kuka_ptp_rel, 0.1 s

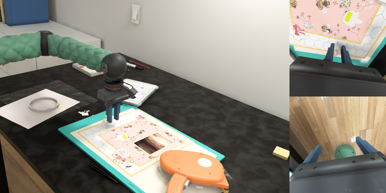R joints 97 25 -86 92 97 -96 67, 805 7 174, 0 0 -100, 0 -100 0, 110. L joints 103 115 -98 119 86 -95 3, 391 750 46, 1 1 -100, -3 -100 -1, 22. Torso joints 459. Camera 1115 134 603, -61 66 -44, 71 70 8

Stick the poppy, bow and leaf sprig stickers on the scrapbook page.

L: PTP_REL {A1 -0.25, A2 0.18, A3 -0.20, A4 0.57, A5 -0.12, A6 0.39, A7 0.40}
